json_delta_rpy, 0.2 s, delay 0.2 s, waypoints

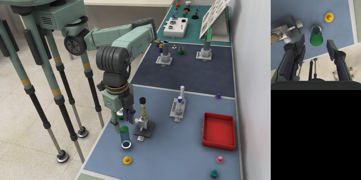R 643 -331 131, 1 0 -100, -24 -97 0, 47. Camera 923 -732 654, -38 68 -62, 90 43 -7

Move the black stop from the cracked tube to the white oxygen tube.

{"arm": {"position": {"x": 9.6, "y": 49.1, "z": 60.0}, "rotation": {"roll": -2.9, "pitch": -11.5, "yaw": -0.4}}}
